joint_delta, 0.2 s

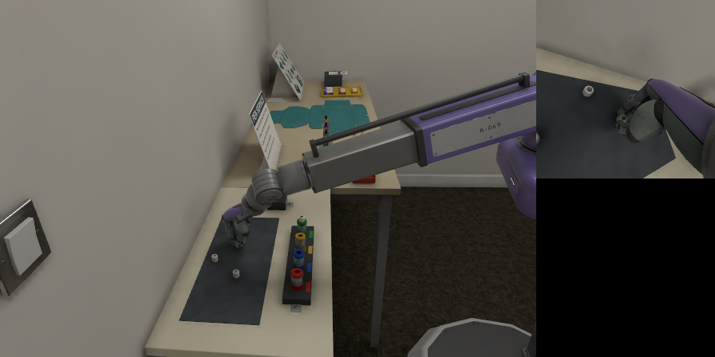R joints -20 76 224 -32 -52 60, 800 202 20, 0 0 -100, 91 -42 0, 8, tips 15 34 122, 23 56 121, 6 57 123, -8 29 69, -17 30 59. Torso joints 697. Base. Camera 423 1030 671, 28 -84 -46, -96 -29 -6

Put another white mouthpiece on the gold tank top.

R499506496502495497492t501512495i499494498m500494497r500500496l500501499 B500500500
